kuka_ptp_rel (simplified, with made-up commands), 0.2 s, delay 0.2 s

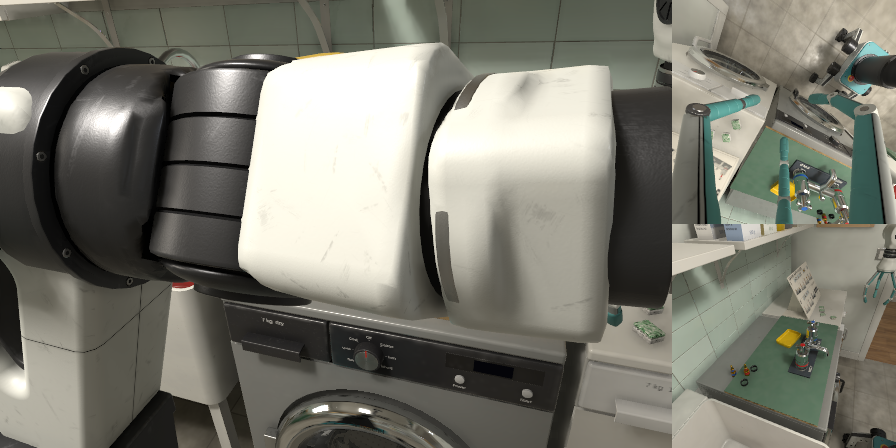R joints 58 105 -53 117 -81 91 104, 311 -466 1054, 0 0 -100, 0 100 0, 85, tips 0 -48 200, 42 24 200, -43 25 200. Torso joints 394. Base. Camera -178 -327 1383, 81 33 -48, 34 -94 -6

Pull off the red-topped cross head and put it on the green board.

PTP_REL {A1 0.05, A2 0.08, A3 0.15, A4 0.20, A5 0.13, A6 0.14, A7 0.15}
GRIP(49.4)
SET_thumb({thumb_x 0.0, thumb_y 5.0, thumb_z -7.6})
SET_index({index_x -4.5, index_y -2.6, index_z -7.4})
SET_middle({middle_x 5.2, middle_y -3.2, middle_z -8.4})
